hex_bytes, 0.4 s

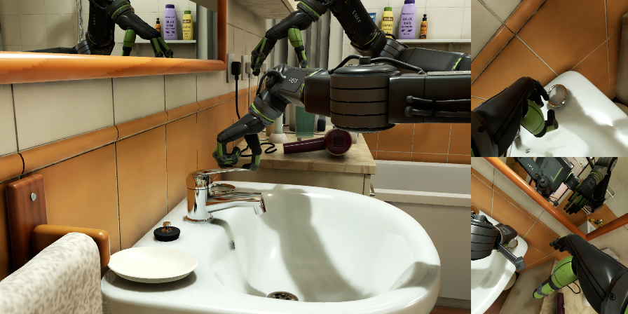R 106 14 1046, 0 100 0, -98 0 21, 96, tips 15 -12 123, 21 106 124, 4 106 125, -13 107 122, -28 104 102. L 6 234 936, 1 100 -1, 96 -1 -29, 11, tips 17 -28 106, 17 -66 108, 6 -43 74, -10 -40 66, -22 -39 60. Camera 282, 0 21 98, 100 -1 0

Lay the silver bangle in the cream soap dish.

80080080080080080000080080080080080080080080080080080080080080080083579A993800800800E13800800800800800800800800800800800800800800800
